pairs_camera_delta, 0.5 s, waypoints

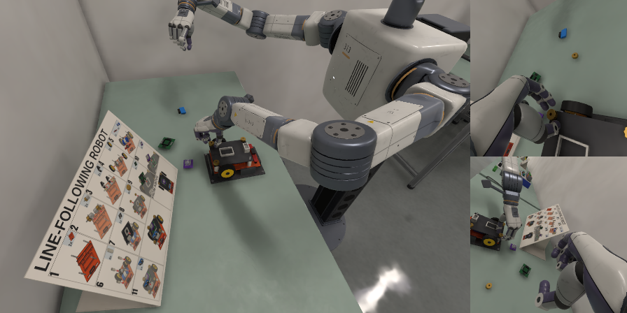R -178 -382 847, -8 89 46, -10 45 -89, 27, tips 17 18 106, 16 76 107, 6 44 74, -10 40 66, -22 39 59. L -84 -52 822, -3 68 73, 80 46 -39, 25, tips 15 -26 124, 24 -67 125, 6 -67 125, -10 -41 66, -21 -39 59. Base. Camera 657, 4 -68 -73

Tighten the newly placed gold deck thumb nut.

R: position x=+0 y=+0 z=+0 thumb thumb_x=+0 thumb_y=+0 thumb_z=+0 middle middle_x=+0 middle_y=+0 middle_z=+0 ring ring_x=+0 ring_y=+0 ring_z=+0 little little_x=+1 little_y=+0 little_z=+0 | L: position x=-2 y=+0 z=-1 rotation rx=+2.3 ry=-37.3 rz=-40.0 grip=+1 thumb thumb_x=+0 thumb_y=+0 thumb_z=+0 index index_x=+0 index_y=-1 index_z=+0 middle middle_x=+0 middle_y=-1 middle_z=+0 ring ring_x=+0 ring_y=+0 ring_z=-1 little little_x=+0 little_y=+0 little_z=+0 | base forward=+0 left=+0 turn_left=+0.0
